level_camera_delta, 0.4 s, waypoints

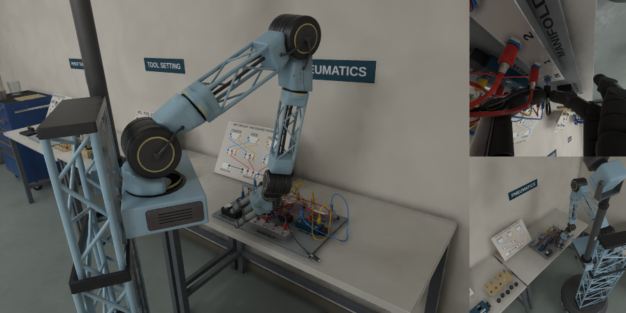R 47 727 1222, -23 76 60, -94 0 -35, 4, tips 0 -15 159, 30 94 176, 0 12 161, -30 94 176. Camera 795, -2 37 93, 100 6 0

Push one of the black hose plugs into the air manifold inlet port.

R501506497500500500496t500512493i500500500m500482489r500500500
